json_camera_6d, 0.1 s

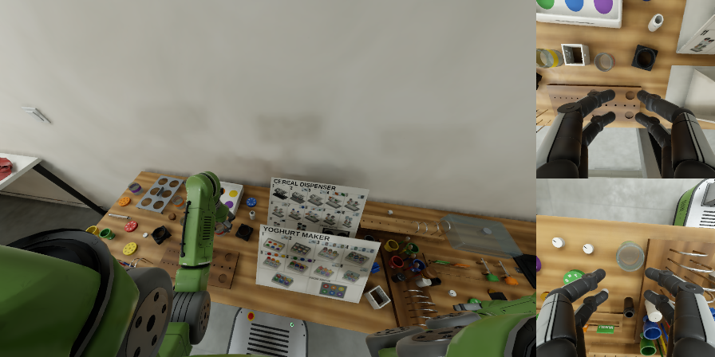R 691 467 605, 0 64 77, -100 -5 4, 54, tips 18 -35 147, 18 35 147, -18 35 147, -18 -35 147. L -187 185 709, 0 64 77, 99 12 -10, 29, tips 18 23 147, 18 -22 146, -18 -22 146, -18 22 146. Base. Camera 876, 0 -64 -77
{"right": {"position": [0.691, 0.467, 0.605], "rotation": [-0.067, 0.768, -0.637, -0.998, -0.052, 0.042], "gripper": 0.054, "thumb": [0.018, -0.035, 0.147], "index": [0.018, 0.035, 0.147], "middle": [-0.018, 0.035, 0.147], "ring": [-0.018, -0.035, 0.147]}, "left": {"position": [-0.187, 0.185, 0.709], "rotation": [0.160, -0.757, 0.634, 0.987, 0.123, -0.103], "gripper": 0.029, "thumb": [0.018, 0.023, 0.147], "index": [0.018, -0.022, 0.146], "middle": [-0.018, -0.022, 0.146], "ring": [-0.018, 0.022, 0.146]}, "base": [0.000, 0.000, 0.000]}

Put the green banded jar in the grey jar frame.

{"right": {"position": [0.681, 0.486, 0.588], "rotation": [-0.102, 0.765, -0.636, -0.995, -0.080, 0.064], "gripper": 0.055, "thumb": [0.018, -0.035, 0.147], "index": [0.018, 0.035, 0.147], "middle": [-0.018, 0.035, 0.147], "ring": [-0.018, -0.035, 0.147]}, "left": {"position": [-0.187, 0.185, 0.709], "rotation": [0.160, -0.757, 0.633, 0.987, 0.122, -0.104], "gripper": 0.030, "thumb": [0.018, 0.023, 0.146], "index": [0.018, -0.023, 0.146], "middle": [-0.018, -0.023, 0.146], "ring": [-0.018, 0.023, 0.146]}, "base": [0.000, 0.000, 0.000]}
